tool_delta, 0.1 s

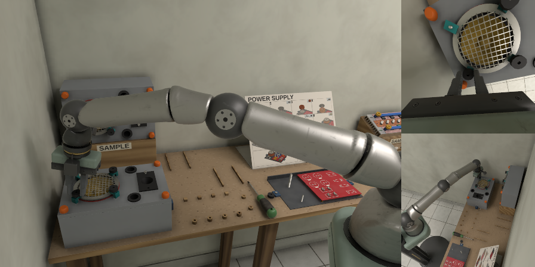R -319 514 654, -15 99 -1, 99 15 1, 23. Base. Camera 670, 2 45 89, 100 -4 0

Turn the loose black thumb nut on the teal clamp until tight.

R501500501500500556477 B500500500
